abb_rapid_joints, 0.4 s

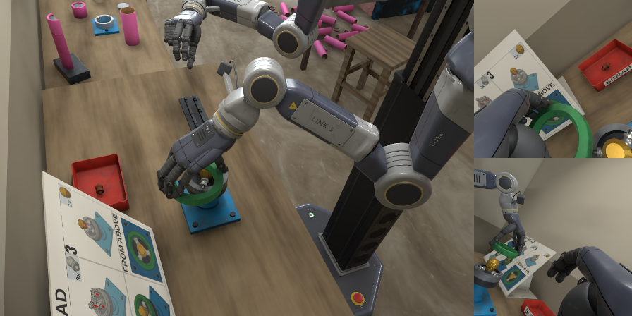R joints 54 16 -1 71 84 -113 -88, 397 -293 207, 30 69 -65, 42 52 74, 54, tips 15 12 125, 24 81 125, 6 82 125, -10 40 66, -22 39 59. L joints -11 13 -20 102 -15 -83 31, 469 51 186, 0 0 -100, -100 -4 0, 96, tips 15 12 123, 22 -106 124, 4 -106 125, -13 -102 122, -27 -96 107. Torso joints 727. Base. Camera 578 496 761, -26 -61 -75, -94 33 6
T_ROB_R: MoveAbsJ [54.0,16.0,-1.0,70.8,84.3,-113.0,-87.5], vmax, fine, tool0;
T_ROB_R: g_MoveTo 54.4;
T_ROB_R: Set_thumb [14.7,12.1,124.5];
T_ROB_R: Set_index [23.8,81.3,125.5];
T_ROB_R: Set_middle [6.3,81.8,124.9];
T_ROB_R: Set_ring [-9.9,39.9,65.9];
T_ROB_R: Set_little [-21.8,38.6,59.2];
T_ROB_L: MoveAbsJ [-11.4,13.2,-19.6,102.1,-15.4,-83.2,31.5], vmax, fine, tool0;
T_ROB_L: g_MoveTo 96.0;
T_ROB_L: Set_thumb [14.9,12.4,122.9];
T_ROB_L: Set_index [21.5,-106.3,124.0];
T_ROB_L: Set_middle [3.6,-105.5,125.3];
T_ROB_L: Set_ring [-12.9,-101.9,121.8];
T_ROB_L: Set_little [-26.9,-95.6,106.6];
Set_torso [727.2];
Set_base [0.0,0.0,0.0];

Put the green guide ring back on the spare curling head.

T_ROB_R: g_MoveTo 54.6;
T_ROB_R: Set_thumb [14.4,11.4,124.9];
T_ROB_R: Set_index [23.8,81.5,125.5];
T_ROB_R: Set_ring [-9.9,40.0,66.1];
T_ROB_R: Set_little [-21.6,38.6,59.2];
T_ROB_L: MoveAbsJ [-30.0,24.9,-21.2,88.3,-30.0,-109.0,80.0], vmax, fine, tool0;
T_ROB_L: g_MoveTo 88.2;
T_ROB_L: Set_thumb [15.1,-33.7,125.9];
T_ROB_L: Set_index [20.5,-81.0,129.2];
T_ROB_L: Set_middle [4.0,-91.3,126.5];
T_ROB_L: Set_ring [-12.7,-97.0,122.6];
T_ROB_L: Set_little [-27.7,-98.8,104.6];
Set_base [0.1,0.0,0.0];
